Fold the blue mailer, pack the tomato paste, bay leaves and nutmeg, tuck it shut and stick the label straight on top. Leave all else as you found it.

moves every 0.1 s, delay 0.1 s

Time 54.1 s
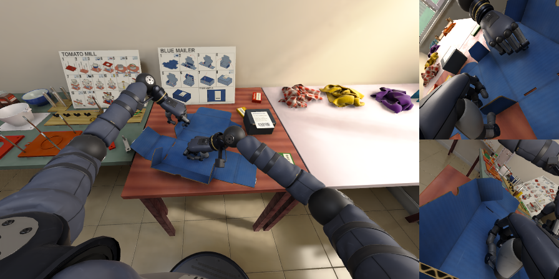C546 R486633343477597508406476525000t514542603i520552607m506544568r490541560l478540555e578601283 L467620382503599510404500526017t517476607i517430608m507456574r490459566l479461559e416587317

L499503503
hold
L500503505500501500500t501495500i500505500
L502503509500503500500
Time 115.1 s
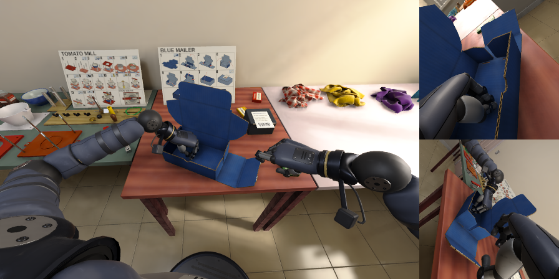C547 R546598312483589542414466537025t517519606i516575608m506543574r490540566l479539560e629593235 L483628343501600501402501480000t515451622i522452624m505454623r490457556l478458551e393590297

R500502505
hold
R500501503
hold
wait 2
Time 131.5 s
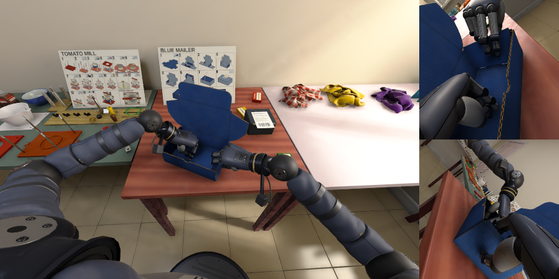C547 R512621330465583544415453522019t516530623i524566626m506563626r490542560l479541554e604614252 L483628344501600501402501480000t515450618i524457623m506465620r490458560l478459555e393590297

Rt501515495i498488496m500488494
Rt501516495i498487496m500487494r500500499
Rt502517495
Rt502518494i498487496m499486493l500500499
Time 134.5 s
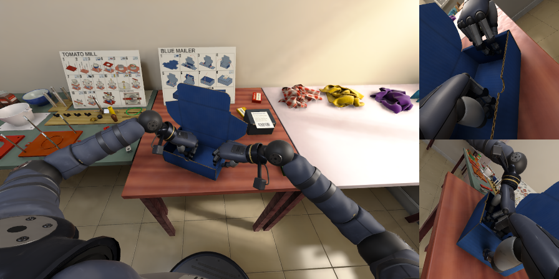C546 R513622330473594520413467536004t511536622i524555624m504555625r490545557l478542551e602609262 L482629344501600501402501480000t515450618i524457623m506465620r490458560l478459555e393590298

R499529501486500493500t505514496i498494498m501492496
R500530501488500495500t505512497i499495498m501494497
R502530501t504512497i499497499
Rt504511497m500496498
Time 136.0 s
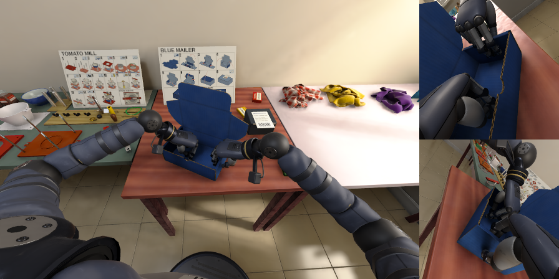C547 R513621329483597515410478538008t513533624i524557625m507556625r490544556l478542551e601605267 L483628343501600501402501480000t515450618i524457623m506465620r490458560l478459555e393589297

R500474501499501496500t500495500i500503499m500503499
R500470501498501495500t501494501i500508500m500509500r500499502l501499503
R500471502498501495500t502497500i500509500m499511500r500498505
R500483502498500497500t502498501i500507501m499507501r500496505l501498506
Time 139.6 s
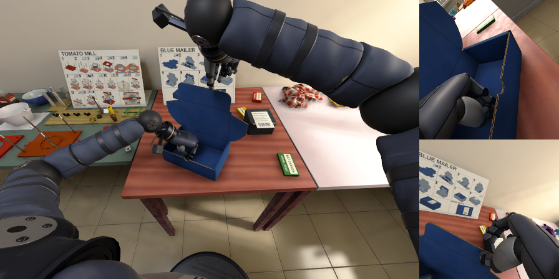C547 R507554356492597524541481589024t515527625i524567625m506567625r490540566l478540559e573533296 L483628343501600501402501480000t515450618i524457623m506465620r490458560l478459555e393590297

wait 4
R500502503
hold
hold
R501508504t500505500i500496500m500496500
R501514504i500495500
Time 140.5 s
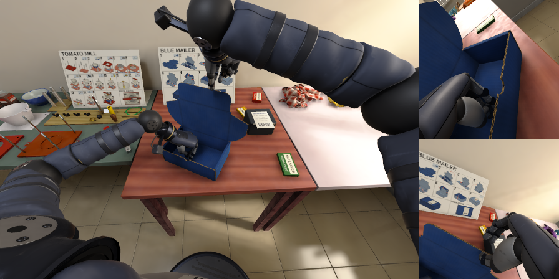C547 R507555357492597524541481589024t515528625i524567625m506567625r490540566l478540559e574534296 L483628343501600501402501480000t515450618i524457623m506465620r490458560l478459555e393590297

R501517504t500505500i500495500m500496500
R500516504t500505500i500495500m500496500
R500514503t500505500i500495500m500496500
R500511502t500505500i500495500m500496500
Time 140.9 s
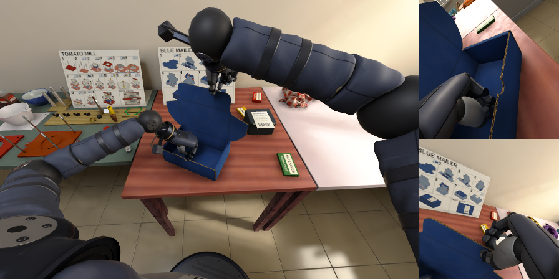C547 R507561357492597524541481589013t515533625i524561625m506562625r490540566l478540559e575536296 L483628343501600501402501480000t515450618i524457623m506465620r490458560l478459555e393590297

R500508503t500505500i500495500m500495500
Rt500505500i500495500m500496500
Rt500505500i500494500m500495500
Rt500501500i499499500m500495500
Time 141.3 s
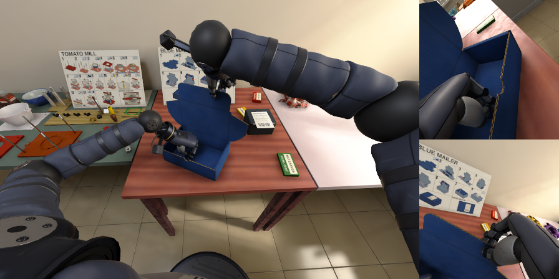C547 R507563357492597524541481589001t515539625i524555626m506556625r490540566l478540559e575538297 L483628343501600501402501480000t515450618i524457623m506465620r490458560l478459555e393590297

Rt500501499m500495500
Rt501510497i498494498m500498499r500500499
Rt502522492i498489496m500494496r500500497l501500498
Rt504532485i497484493m499489492
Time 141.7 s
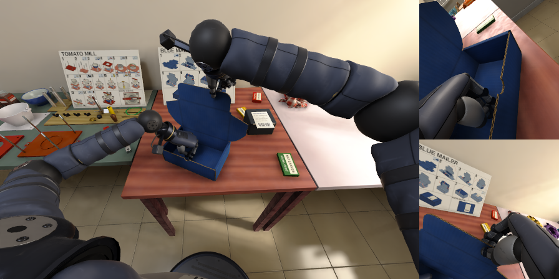C547 R507563357492597524541481589000t515539625i523554626m506553626r490540566l478540559e575538297 L483628343501600501402501480000t515450618i524457623m506465620r490458560l478459555e393590297

Rt504532484i496483492m499487492r500500497l501500497
Rt504532484i495483492m499487492r500500497
R500502502r500500497l500500498
R497505497506499497500r500500497l500500498
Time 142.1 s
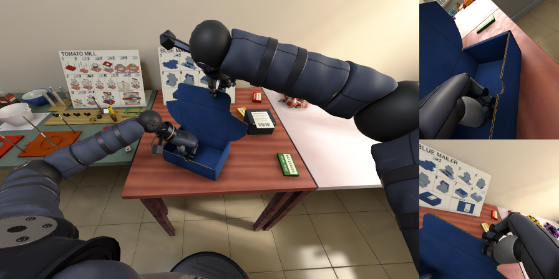C547 R507563357492597524542481589000t516541625i528553626m506553625r490540562l479540556e575538297 L483628343501600501402501480000t515450618i524457623m506465620r490458560l478459555e393590297

R494508491513499494500i491483493m500488493r500500497l500501498
R493512487516500492500e497497500
R493516487516500492500i492482492r500501497l500501498e493499501
R493519488515500492500e491501502
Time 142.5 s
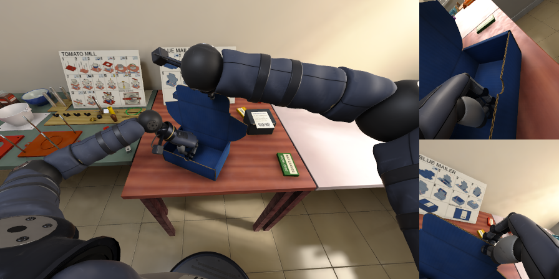C546 R505564354499592540540464584000t516542624i525554627m507554625r490540559l479540554e575537297 L483629343501600501402501480000t515450618i524457623m506465620r490458560l478459555e393590297

R493522489515500492500e487503503
R494525491514500491500i496481491r499501499l500501498
R496528494514500491500e485515505
R497529497514500491500e487523506
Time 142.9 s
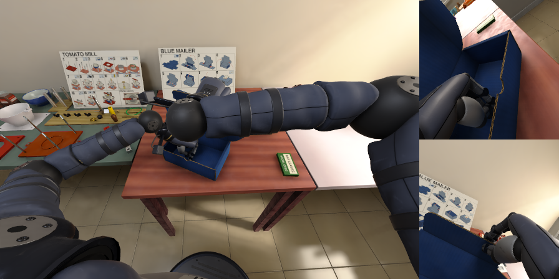C546 R502567347510575565533436569000t516545624i523556627m508556625r490542557l478541552e568538299 L483629344501600501402501480000t515450618i524457623m506465620r490458560l478459555e393590298

R498527498513500492500r500502499e487523505
R497523498512500494500e486511503
R498521499509500495500e478487499
R500515502504500497500i497483493e482480497
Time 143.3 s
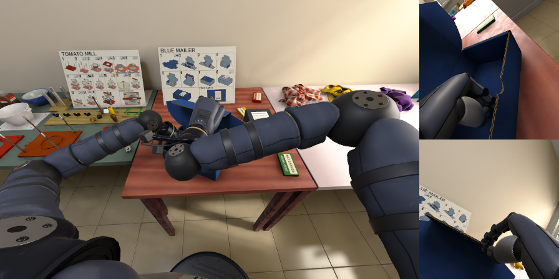C546 R501574345516560578526421555000t516542625i523554626m508556625r490543556l478542551e563543299 L483628343501600501402501480000t515450618i524457623m506465620r490458560l478459555e393590297

Re493491498
R501509505
hold
hold
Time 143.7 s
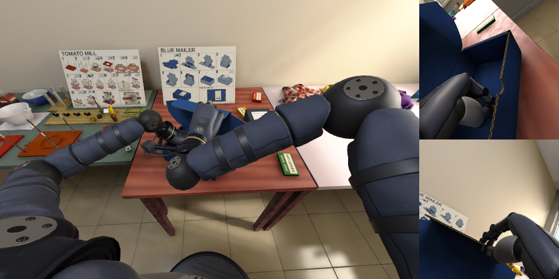C546 R501575344518554582524417550000t516542625i527554626m509556625r490543556l478542551e559537299 L483628344501600501402501480000t515450618i524457623m506465620r490458560l478459555e393590298

R499513502495500500500t502522491i495489496m497490496
R498518500493500501500t500505498i499497499m499497499
R498522501489499503500t500499500i500501500m500501500
R500523503486499504500t500500499i501502500m501501500e512522503
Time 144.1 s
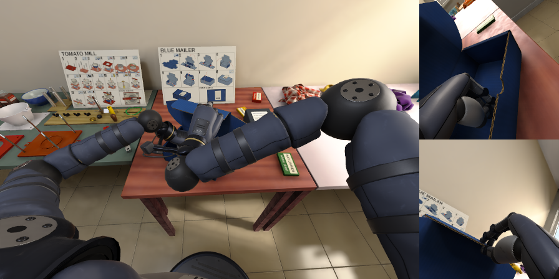C546 R501577343518556581525418551003t516539625i526555626m508558625r490543556l478542551e558539299 L483628344501600501402501480000t515450618i524457623m506465621r490458560l478459555e393590297

R501522506486499505500t501502499i501504500m501501500e516529503
R501521508486499506500t501500498i501508500m500501499r500499501l500500501e518531502 Le499499499
R502518509486500507500t500491498i499513500m498508499r500498503l500498504e519530501
R503515509487500506500t499490499i498508499m498510500r500496505l500499503e516525500
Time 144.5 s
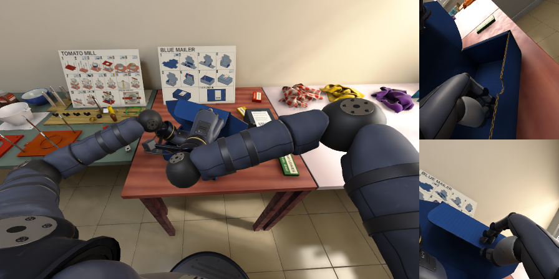C547 R500585343513571569530430565010t516536625i528559626m510563625r490543556l478542551e564549300 L483628343501600501402501480000t515450618i524457623m506465621r490458560l478459555e393589297

R503510507491500504500t499493500i497504499m496509500r500498506l501498505e510516499 Le500507498
Rl501500503
R501503504i498500500m497502501r500499503l500500503
Rm498501501r500500502l500500502
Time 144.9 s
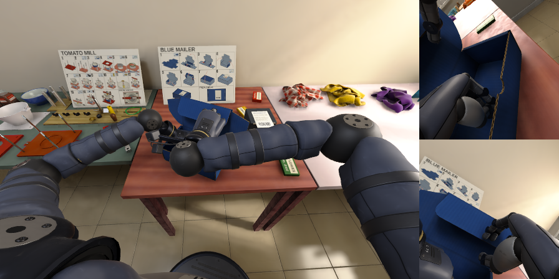C547 R501588344508579560534441573028t515527624i525567625m506573624r490540562l479540556e568555299 L483628343501600501402501480000t515450618i524457623m506465621r490458560l478459555e393589297

R501502502t500494500i499506500m498506501r500500502
R499498498t500488500i500512500m498514501l500500501e500504500
R497491494499500500500m499515500r500500502l500500501e498504500
R496485493497500501500m499513500e497496501
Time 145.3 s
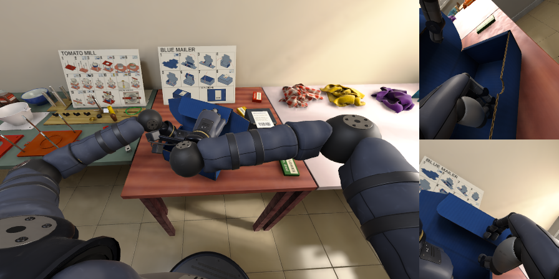C547 R501588344508580560534441573039t515522624i524573626m504578625r490540565l478540558e568556299 L483628343501600501402501480000t515450618i524457623m506465621r490458560l478459555e393589297

R496481495494500503500e499491500 Le500502498
R498479499492500504500m500503500e502485500 Le500500498
R501477502491500505500m502496501l501499501e507478499
R506475502494498508500m503491501e515472496
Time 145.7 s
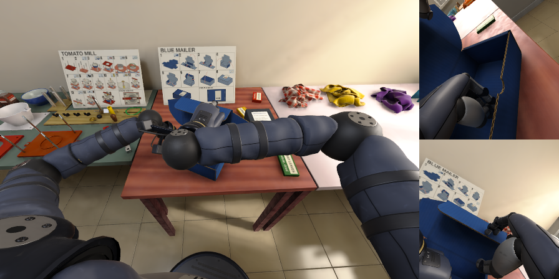C547 R499580340506584554536448577055t515515624i524579626m503591625r490540566l478540559e568553299 L483628343501600501402501480000t515450618i524457623m506465621r490458560l478459555e393589297

R511473502498497512500m502490500e527472493
R523477506500497515500m501493500e541487489
R533483513501496517500e554505485
R541492518501495519500e560518479
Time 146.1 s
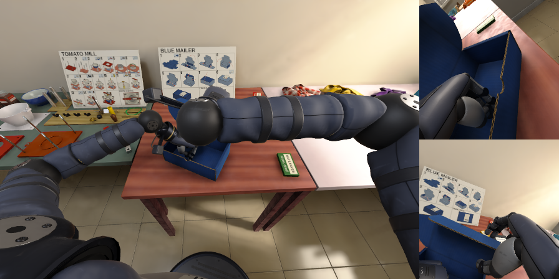C546 R504569341489586550541458581050t515514624i524579626m506581625r490540566l479539560e580543297 L483628343501600501402501480000t515450618i524457623m506465621r490458560l478459555e393589297

R545497521501496519500e561530474
R546500522501496518500
R545502522501496518500
R541506521501496518500
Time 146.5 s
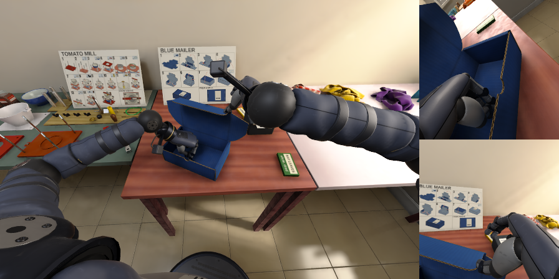C547 R522566348463578550546469583050t515514624i524579626m506580626r490540566l479539560e605554286 L483628343501600501402501480000t515450618i524457623m506465621r490458560l478459555e393589297

R536513519501495519500
R529524515501495519500
R523534511501496518500e520533468
R516543509501496518500e514534470
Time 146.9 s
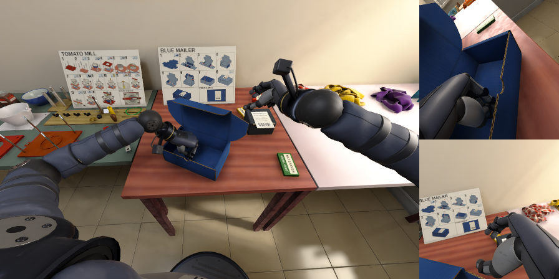C547 R537570355439564547547481586050t515514624i524579626m506580626r490540566l479539560e620568270 L483628343501600501402501480000t515450618i524457623m506465621r490458560l478459555e393589297

R512548507501496518500e507537472
R510550506501496519500e502539473
R509549506501496519500e498537477
R502545507501496516500
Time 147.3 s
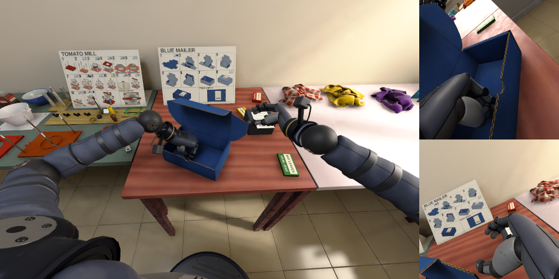C547 R542589357421543544545492589050t515514624i524579626m506580626r490540566l479539560e624584258 L483629343501600501402501480000t515450618i524457623m506465621r490458560l478459555e393589297

R494537509501497513500
R485522509500499508500
R481508507500500503500
R487502505
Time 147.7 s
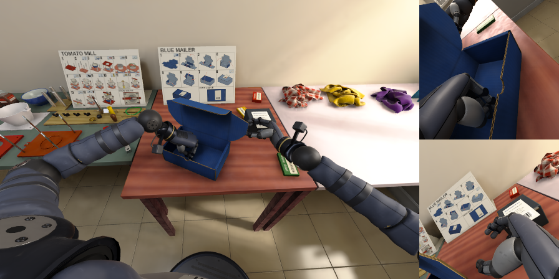C547 R540604360412527540542500591050t515514624i524579626m506580626r490540566l479539560e619597254 L483628343501600501402501480000t515450618i524457623m506465621r490458560l478459555e393589297

hold
hold
hold
R497501495
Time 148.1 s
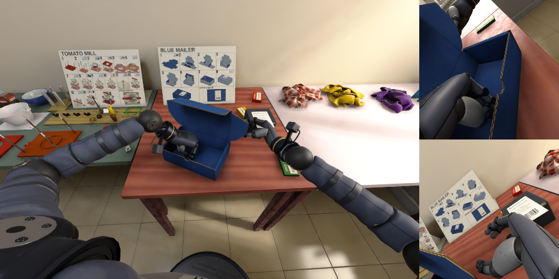C547 R537604361412526541542500591050t515514624i524579626m506580626r490540566l479539560e616599256 L483628343501600501402501480000t515450618i524457623m506465621r490458560l478459555e393589297

R493501489
R493501486
R495501486
R494499486t500499500e502503491
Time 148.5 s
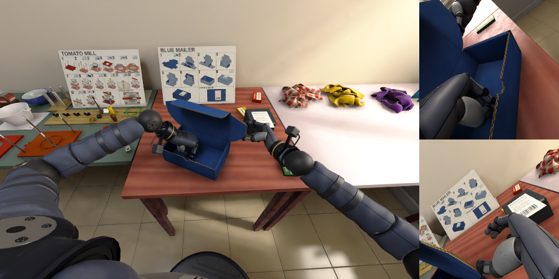C547 R535604355413526541542500591049t515515624i524579626m506580626r490540566l479539560e616601253 L483628343501600501402501480000t515450618i524457623m506465621r490458560l478459555e393589297

R492496486e502502493
R488493487
R485490490t501495500
R482488494
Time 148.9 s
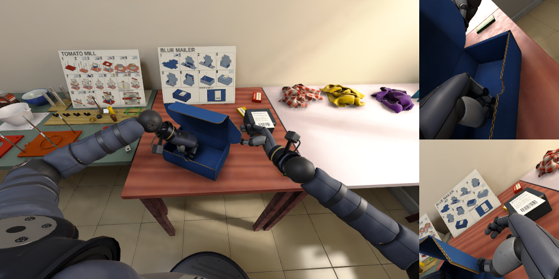C547 R531601349413526541542500591046t514518624i524579626m506580626r490540566l479539560e617603249 L483628343501600501402501480000t515450618i524457623m506465621r490458560l478459555e393589297

R479489498t502493501
R478492504t502492501
R479495510t503492501
R481497514
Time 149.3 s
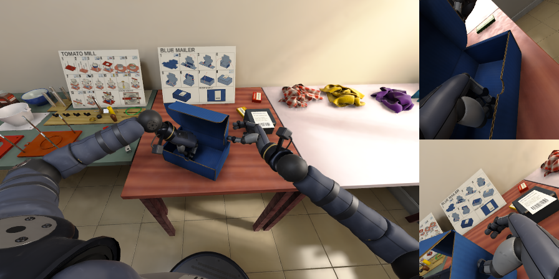C547 R523597348412526541542500591050t513514624i524579626m506580626r490540566l479539560e613605253 L482628343501600501402501480000t515450618i524457623m506465621r490458560l478459555e393589297

R483497516t503496500e487499519
R487499519
R490500519t503500500
R493501513t503501500
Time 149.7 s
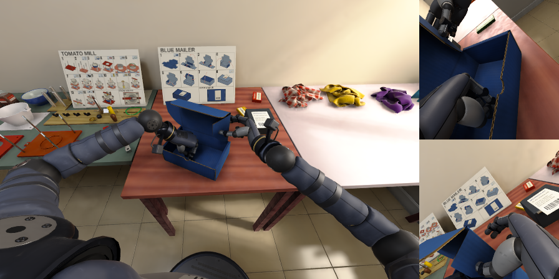C547 R517595354412526540542500591054t515510624i524579626m506580626r490540566l479539560e607605261 L483628343501600501402501480000t515450618i524457623m506465621r490458560l478459555e393589297

Rt502503500
R499502503
Rt501504500
Rt500501500i500496500m500495500
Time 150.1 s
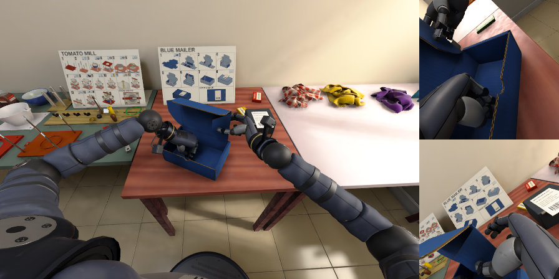C547 R516595356412526540542500591053t516511624i524579626m506580626r490540566l479539560e605605263 L483628343501600501402501480000t515450618i524457623m506465621r490458560l478459555e393589297

R498500503t499500500i500495500
R497499503i500495500m500494500
Ri500494500m500494500
Ri500494500m500494500
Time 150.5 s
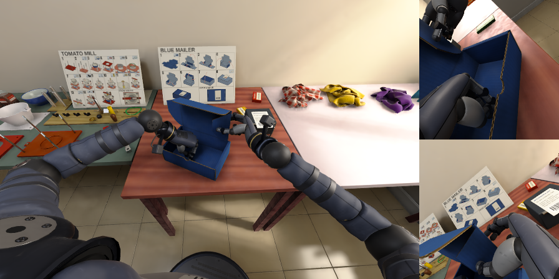C547 R515594356412526540542500591048t514511624i524574626m506574626r490540566l479539560e605605263 L483628343501600501402501480000t515450618i524457623m506465621r490458560l478459555e393589297

R499501503i500494500m500494500
Ri500494500m500494500
Ri500494500m500494500
Ri500494500m500494500
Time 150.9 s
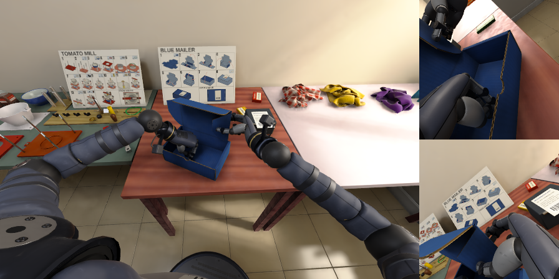C547 R515594356412526540542500591040t514511624i524566626m506566626r490540566l479539560e605605264 L483628343501600501402501480000t515450618i524457623m506465621r490458560l478459555e393589297

Ri500494500m500494500
Ri500494500m500494500
Ri500494500m500494500
Ri500494499m500494499
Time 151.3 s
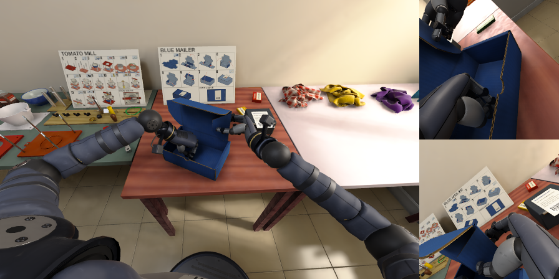C547 R515594356412526540542500591033t514511624i524559626m506559626r490540566l479539560e605605264 L483628343501600501402501480000t515450618i524457623m506465621r490458560l478459555e393589297

Ri500494499m500494499
Ri500494500m500495500
Rt501506500i499500500m500501500
Rt502512500i499499499m500499499r500501499l500500499
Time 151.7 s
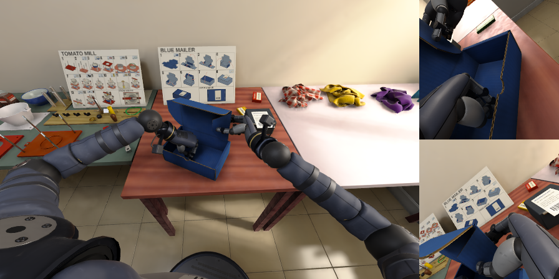C547 R515594356412526540542500591026t514511624i524552626m506552625r490540566l479539560e605605264 L483628343501600501402501480000t515450618i524457623m506465621r490458560l478459555e393589297

Rt502512499r500501498l500501498
Rt501511499i500496499m500495499
Rt501509499i499494499m500495499r500500498l500500498
Rt501510499i499493498m500494498r500500498l500500498
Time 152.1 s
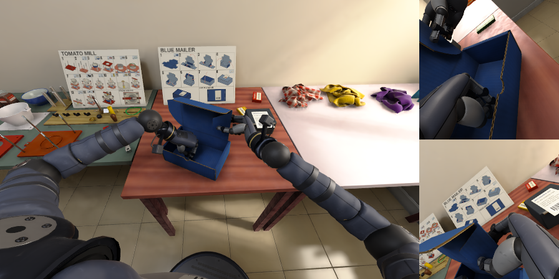C547 R515594356412526541542500591017t515519624i524552625m506551625r490541564l479540558e605605264 L483628343501600501402501480000t515450618i524457623m506465621r490458560l478459555e393589297

Rt501511499i498493498m499494498r500500498
Rt501512498i498493498m499494498r500501498
Rt501512498i498493498m499493498r500501498l500500499
Rt501512498i499493498m500493498
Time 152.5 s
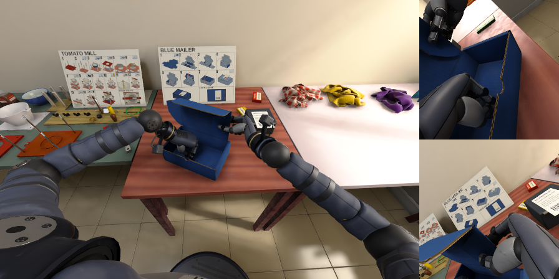C547 R515594356412526541542500591005t515526624i522546624m506546624r490541562l478540556e605605264 L483628343501600501402501480000t515450618i524457623m506465621r490458560l478459555e393589297

Rt500512497i499493497m500493497l500501499
Rt500508498i499496498m499496498
Rt500502499i499500500m499500499l500500501
Rt500500499i500505502m499503500r500500501l500499501
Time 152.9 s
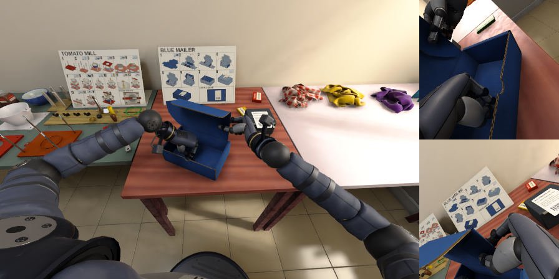C547 R515594356412526541542500591003t515525624i523543623m506544624r490541561l478541555e605605264 L483628343501600501402501480000t515450618i524457623m506465621r490458560l478459555e393589297

Rt500499500i500504501m500504500
Rt500497500i500503500m500505500
Rt500495500i501509500m500509500
R500502503t501489500i501525500m500518501r500500502l501500502
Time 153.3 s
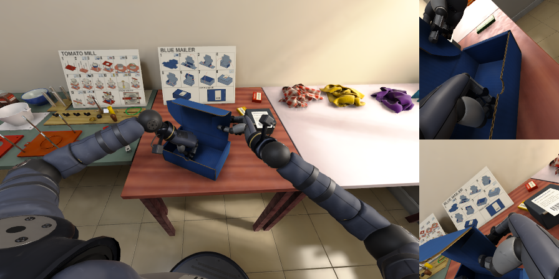C547 R515594356412526541542500591014t515521624i523549624m506551624r490541562l478540556e605605264 L483628343501600501402501480000t515450618i524457623m506465621r490458560l478459555e393589297

Rt501489500i500520501m500517501
Rt501491500i500515500m500515501
Ri500505501r500500502l500500502
Rt500499500
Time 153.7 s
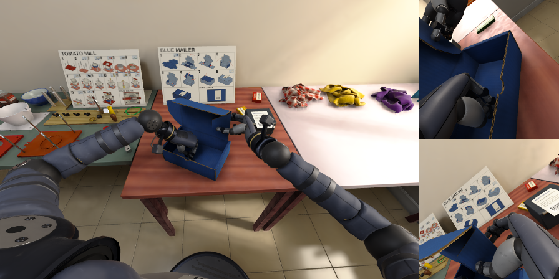C547 R515594356412526541542500591044t515510624i523570625m506569625r490541564l479539558e605605264 L483628343501600501402501480000t515450618i524457623m506465621r490458560l478459555e393589297

R500501502t500501500
R500501501t500502500r500499501
R501502500t500503500
R502502500t501503500
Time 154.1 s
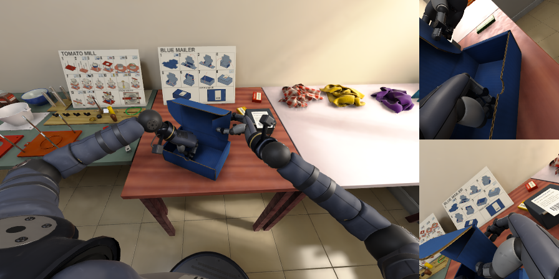C547 R515594356412526541542500591047t515510624i523572626m506571625r490541566l479539559e605605264 L483628343501600501402501480000t515450618i524457623m506465621r490458560l478459555e393589297

R504501500t501504500
R506501499
R509502497t500505501
R513502495
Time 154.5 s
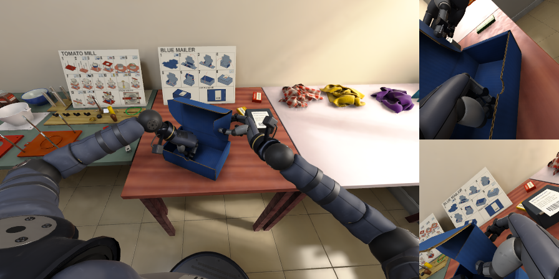C547 R518594354412526541542500591045t516512624i523572626m506571625r490540566l479539559e606605262 L483628343501600501402501480000t515450618i524457623m506465621r490458560l478459555e393589297

R517501494
R519501491t499503500e518492485
R521502487t499500500
R517501482499499498500t500501499
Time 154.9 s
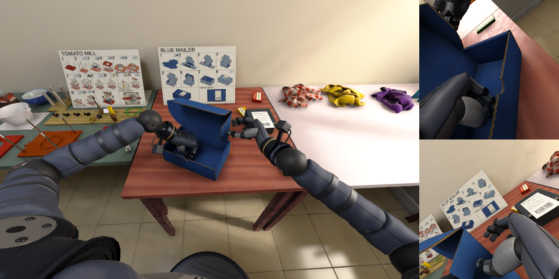C547 R525595350412526541542500591041t515516625i523572626m506571625r490540566l479539559e613603256 L483628343501600501402501480000t515450618i524457623m506465621r490458560l478459555e393589297

R506500476496499492500t500502499
R496500471493500486500t500505500
R491500469492500485500t500506500
R490500469493500484500e505484511
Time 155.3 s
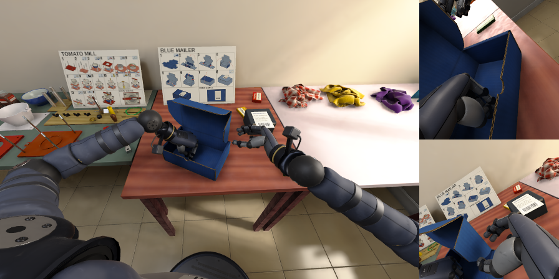C547 R527595338417541538542500591038t515519624i523572626m506571625r490540566l479539559e619598252 L483628343501600501402501480000t515450618i524457623m506465621r490458560l478459555e393589297

R491501469493500484500e502483515
R492501469492499484500 L499508500
R491500469492499484500 L498496500
R489500470492500484500 L498481498500500500500
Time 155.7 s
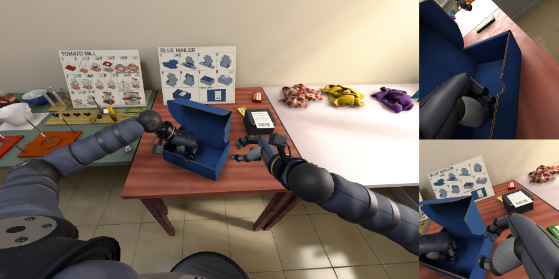C547 R524596322430563533542500591034t515522624i523572626m506571625r490540566l479539559e620592257 L482628343500600500402500480000t515450618i525455623m506465621r490458560l478459555e393589297

R487500474492500484500 L497464496504500498500t494506502m494488508
R483501479492499484500 L493457493506501496500i499500500
R479502488492499484500e463486543 L485458493505500494500i498501500m497498501
R475503497493500484500e457482544 L478465496501499493500i497502500
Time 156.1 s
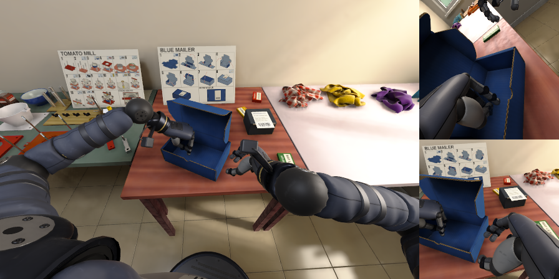C547 R519597311447581524542500591034t515522624i523572626m506571625r490540566l479539559e611587271 L480613341504600506402505481000t513451618i529448626m502453629r490458560l478459555e389583296

R471504506493500483500e454475542 L472477502493498493500m498499500
R468504512492500484500e454465538 L469487508487497493500i498501500
R467505515492500484500e454458533 L470493510485497494500i498501500
R467505516493500484500e453455527 L472495510485497494500
